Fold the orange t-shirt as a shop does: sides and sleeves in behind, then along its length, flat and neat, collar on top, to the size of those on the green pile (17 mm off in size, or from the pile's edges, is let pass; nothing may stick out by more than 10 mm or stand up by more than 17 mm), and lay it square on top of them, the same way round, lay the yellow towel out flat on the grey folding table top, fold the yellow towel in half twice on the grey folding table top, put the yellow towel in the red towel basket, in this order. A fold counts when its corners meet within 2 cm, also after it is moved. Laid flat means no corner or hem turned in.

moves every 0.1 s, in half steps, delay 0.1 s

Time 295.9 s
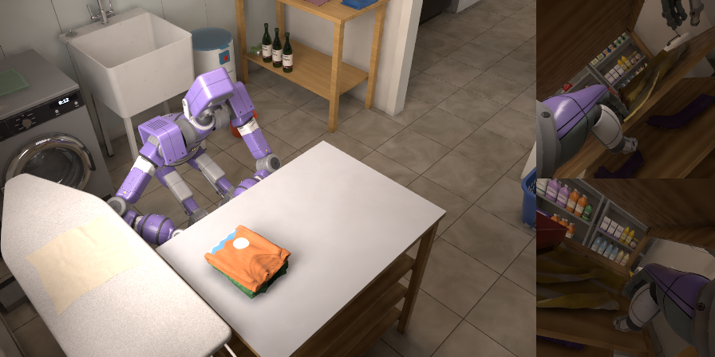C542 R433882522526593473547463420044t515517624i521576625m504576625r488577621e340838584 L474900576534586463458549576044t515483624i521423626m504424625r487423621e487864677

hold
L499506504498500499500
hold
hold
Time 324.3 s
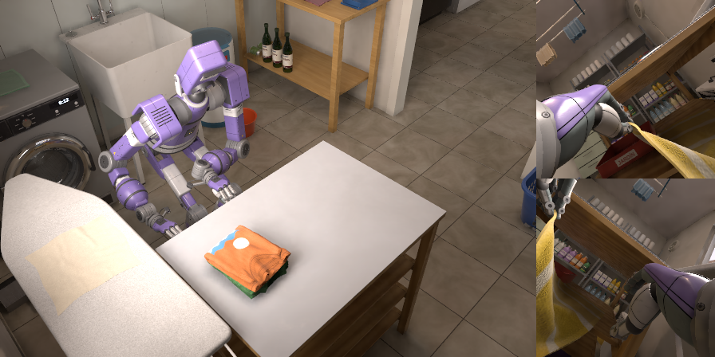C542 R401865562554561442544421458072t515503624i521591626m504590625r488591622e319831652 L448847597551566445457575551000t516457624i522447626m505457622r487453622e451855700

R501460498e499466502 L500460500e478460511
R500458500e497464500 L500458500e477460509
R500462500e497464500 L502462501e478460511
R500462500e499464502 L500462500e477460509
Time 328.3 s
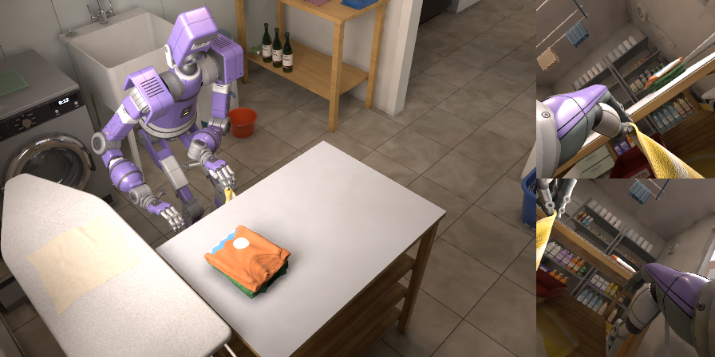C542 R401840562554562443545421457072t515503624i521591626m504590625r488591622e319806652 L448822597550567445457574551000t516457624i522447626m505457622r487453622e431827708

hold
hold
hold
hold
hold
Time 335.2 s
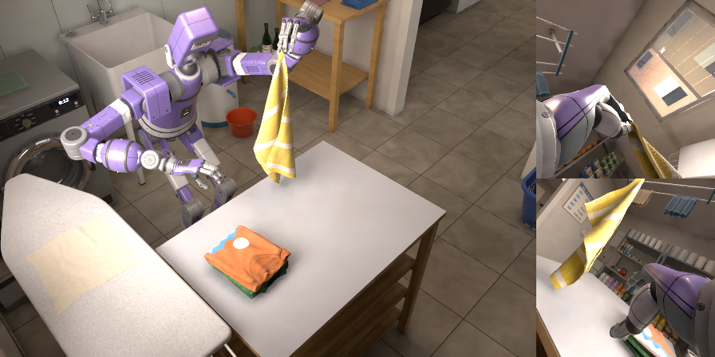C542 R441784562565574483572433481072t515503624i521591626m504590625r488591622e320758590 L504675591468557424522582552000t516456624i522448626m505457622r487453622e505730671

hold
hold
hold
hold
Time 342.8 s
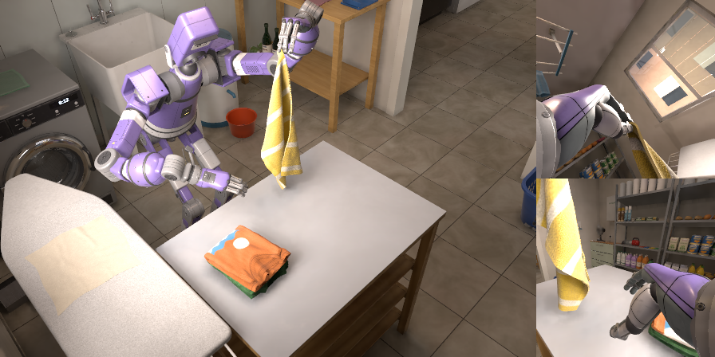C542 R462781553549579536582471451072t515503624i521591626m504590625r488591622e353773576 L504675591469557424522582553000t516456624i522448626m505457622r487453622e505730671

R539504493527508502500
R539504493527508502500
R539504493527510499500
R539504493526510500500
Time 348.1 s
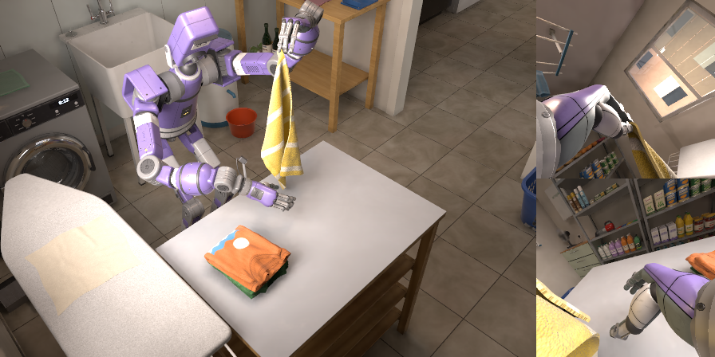C542 R503798559564557552563500422072t515503624i521591626m504590625r488591622e386783578 L504675591468557424522582552000t516456624i522448626m505457622r487453622e505730671

hold
hold
hold
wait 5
R509500508
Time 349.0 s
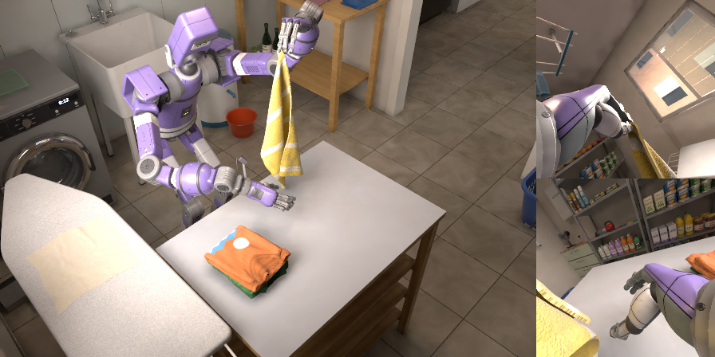C542 R503798559564557552563500422072t515503624i521591626m504590625r488591622e386783578 L504675591468557424522582553000t516456624i522448626m505457622r487453622e505730671

R517500514
R520498516
R520498516
R520500516
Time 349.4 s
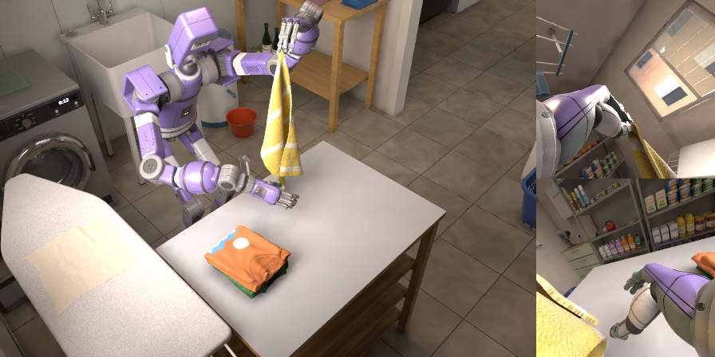C542 R506797562564557552563500423072t515503624i521591626m504590625r488591622e389783579 L504675591469557424522582553000t516456624i522448626m505457622r487453622e505730671

R517500517
R506500518
R493500515
R487500515
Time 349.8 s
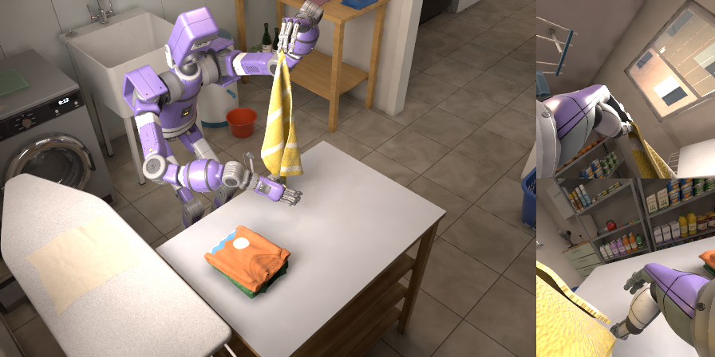C542 R509797566564557552563500422072t515503624i521591626m504590625r488591622e391783580 L504675591468557424522582553000t516456624i522448626m505457622r487453622e505730671

R486500517
R487500515
R487498515
R487498515
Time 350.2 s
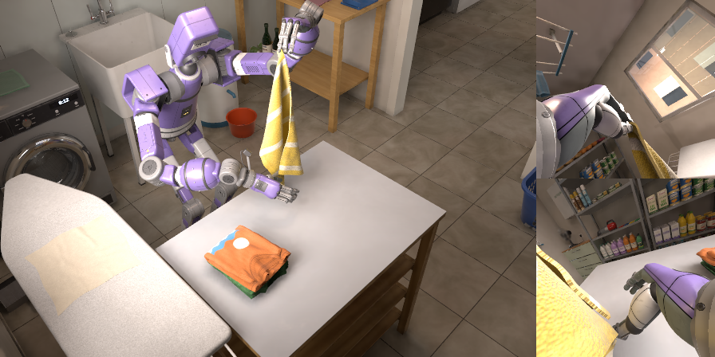C542 R506797569564557551563499422072t515503624i521591626m504590625r488591622e387785579 L504675591468557424522582552000t516456624i522448626m505457622r487453622e505730671

R487500515e483498496
R487500515
R489498514
R492498509
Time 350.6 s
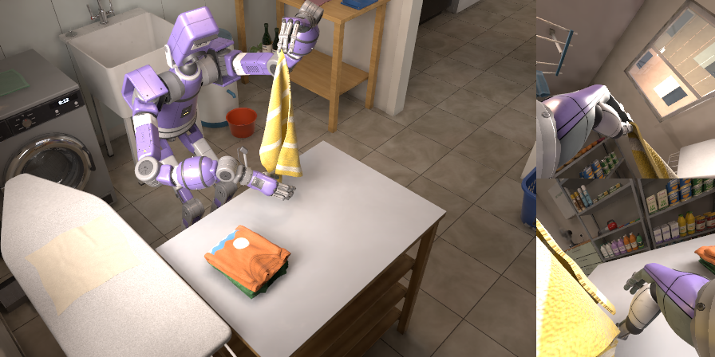C542 R503797573564557551563500422072t515503624i521591626m504590625r488591622e384785579 L504675591468557424522582552000t516456624i522448626m505457622r487453622e505730671

hold
R500500500
hold
hold
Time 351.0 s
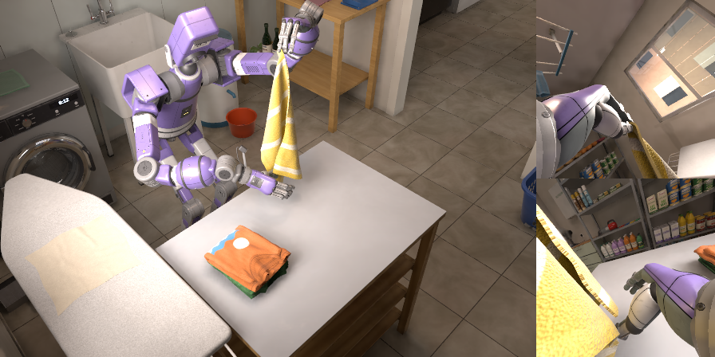C542 R502797573564557551563500422072t515503624i521591626m504590625r488591622e383785579 L504675591468557424522582553000t516456624i522448626m505457622r487453622e505730671

hold
hold
hold
hold
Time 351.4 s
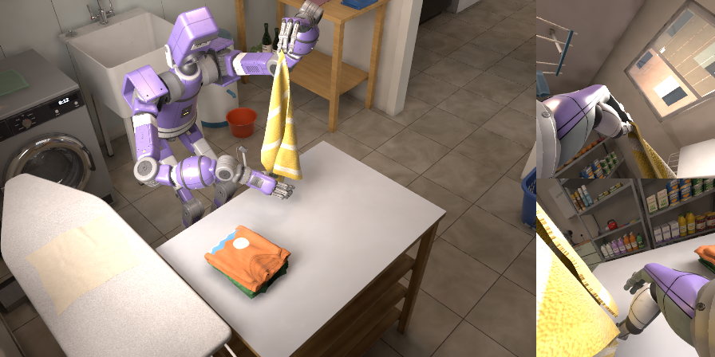C542 R502797573564557552563500422072t515503624i521591626m504590625r488591622e383785579 L504675591468557424522582553000t516456624i522448626m505457622r487453622e505730671

hold
hold
hold
hold
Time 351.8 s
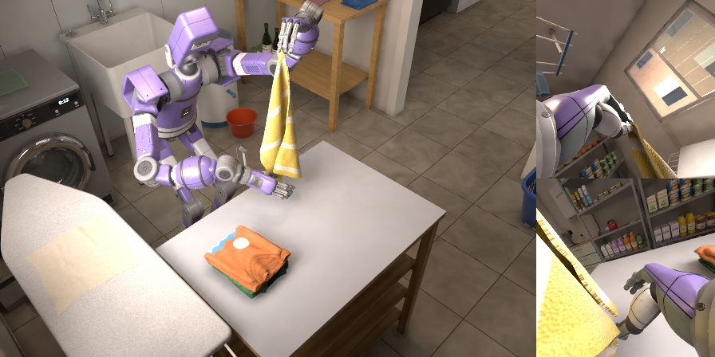C542 R502797573564557552563500422072t515503624i521591626m504590625r488591622e383785579 L504675591468557424522582553000t516456624i522448626m505457622r487453622e505730671

hold
hold
hold
hold
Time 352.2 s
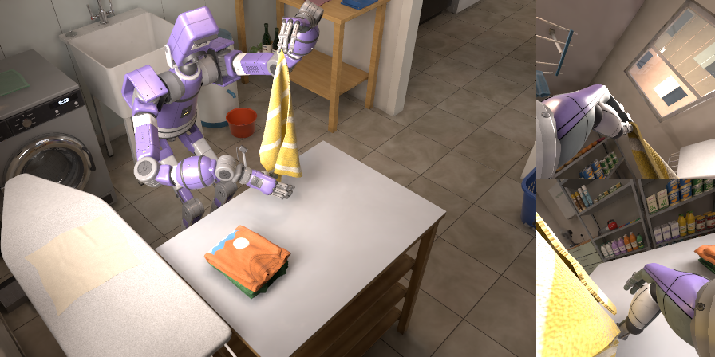C542 R502797573564557552563500422072t515503624i521591626m504590625r488591622e383785579 L504675591468557424522582553000t516456624i522448626m505457622r487453622e505730671

hold
hold
hold
hold
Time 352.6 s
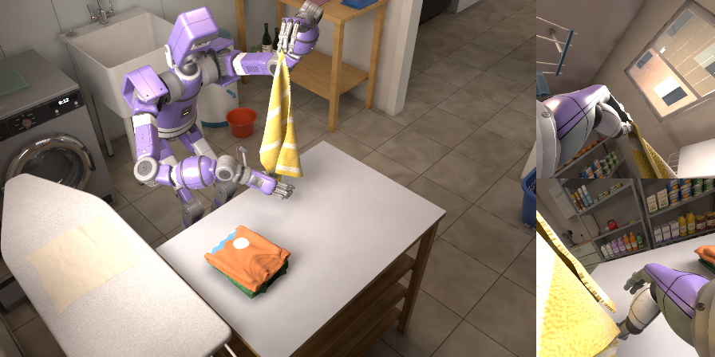C542 R502797573564557552563500422072t515503624i521591626m504590625r488591622e383785579 L504675591468557424522582553000t516456624i522448626m505457622r487453622e505730671

hold
hold
hold
hold
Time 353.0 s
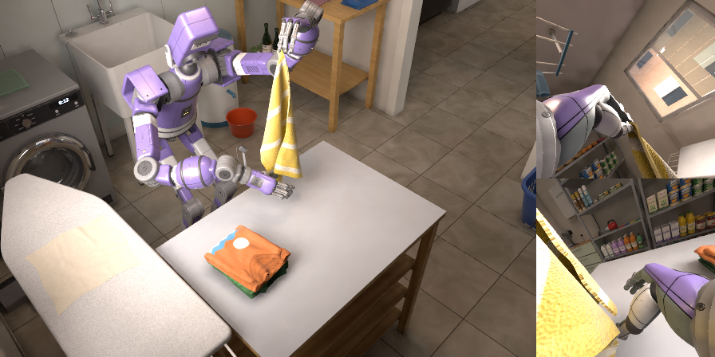C542 R502797573564557552563500422072t515503624i521591626m504590625r488591622e383785579 L504675591468557424522582553000t516456624i522448626m505457622r487453622e505730671

hold
hold
hold
hold
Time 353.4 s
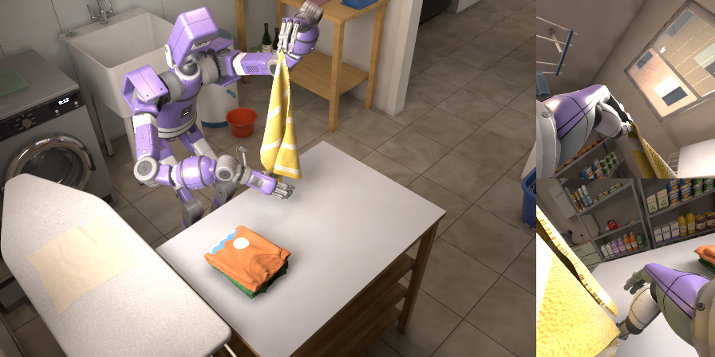C542 R502797573564557552563500422072t515503624i521591626m504590625r488591622e383785579 L504675591468557424522582553000t516456624i522448626m505457622r487453622e505730671

hold
hold
hold
hold
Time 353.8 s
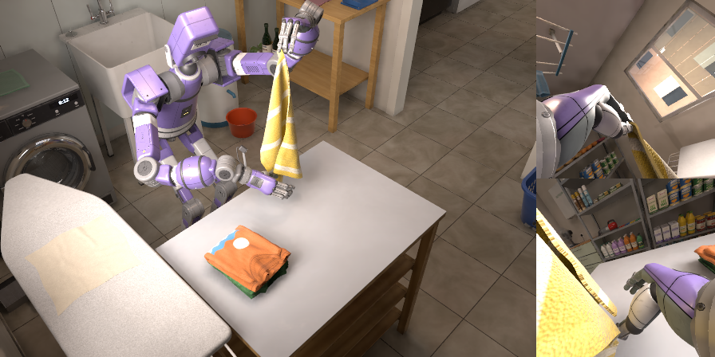C542 R502797573564557552563500422072t515503624i521591626m504590625r488591622e383785579 L504675591468557424522582553000t516456624i522448626m505457622r487453622e505730671

hold
hold
hold
R491488511
R482474522
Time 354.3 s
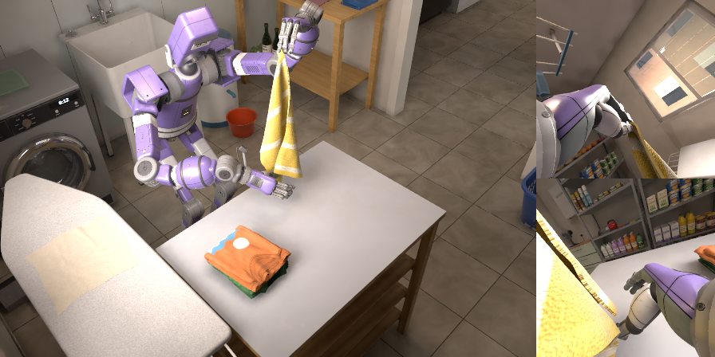C542 R502797573564557552563500422072t515503624i521591626m504590625r488591622e383785579 L504675591468557424522582553000t516456624i522448626m505457622r487453622e505730671

R485452521
R493436515
R498452506
hold
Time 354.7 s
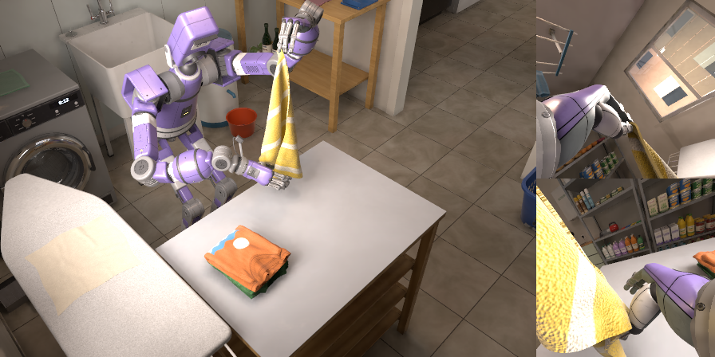C542 R499787577564557551563499422072t515503624i521591626m504590625r488591622e381782577 L504675591468557424522582552000t516456624i522448626m505457622r487453622e505730671

hold
R500500500
hold
hold
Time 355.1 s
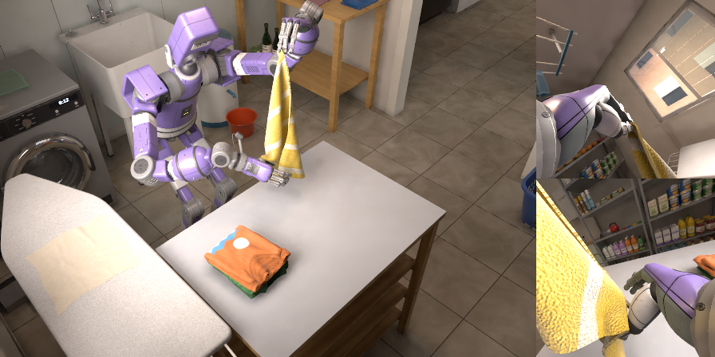C542 R499785577564557552563500422072t515503624i521591626m504590625r488591622e381782577 L504675591468557424522582553000t516456624i522448626m505457622r487453622e505730671

hold
hold
hold
hold
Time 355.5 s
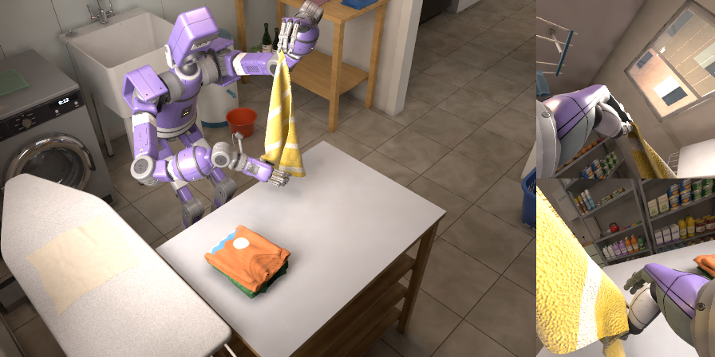C542 R499785577564557552563500422072t515503624i521591626m504590625r488591622e381782577 L504675591468557424522582553000t516456624i522448626m505457622r487453622e505730671

hold
hold
hold
hold
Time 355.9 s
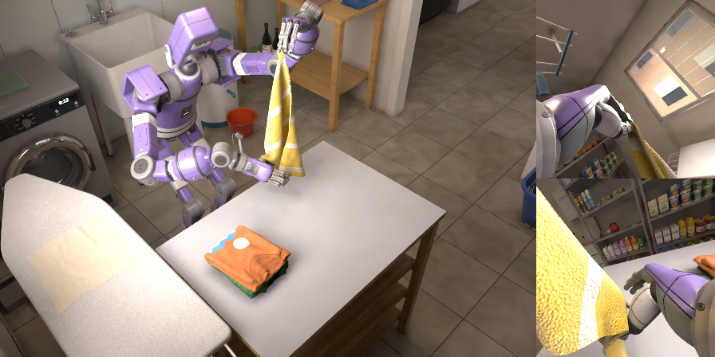C542 R499785577564557552563500422072t515503624i521591626m504590625r488591622e381782577 L504675591468557424522582553000t516456624i522448626m505457622r487453622e505730671

hold
hold
hold
hold
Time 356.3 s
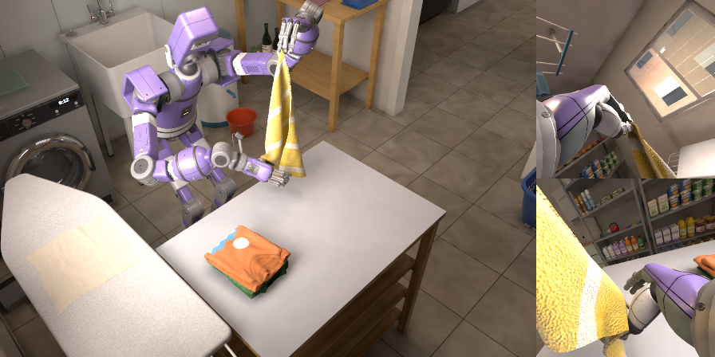C542 R499785577564557552563500422072t515503624i521591626m504590625r488591622e381782577 L504675591468557424522582553000t516456624i522448626m505457622r487453622e505730671

hold
hold
hold
hold
